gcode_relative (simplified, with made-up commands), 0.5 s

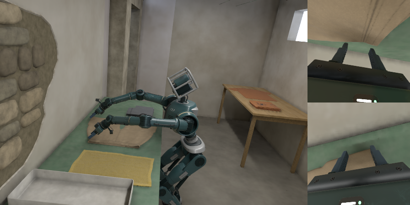R 761 -352 43, 69 -14 -71, -22 -98 -2, 62. L 734 44 41, 69 -15 -71, 21 98 1, 59. Base. Camera 589 1654 866, -18 -93 -31, -98 16 10

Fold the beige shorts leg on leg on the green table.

T1 G91 G1 X-4.4 Y-0.1 Z-10.4
T2 G91 G1 X-3.6 Y-1.8 Z-11.1 A0.2 B-0.5 C0.0 S59.2
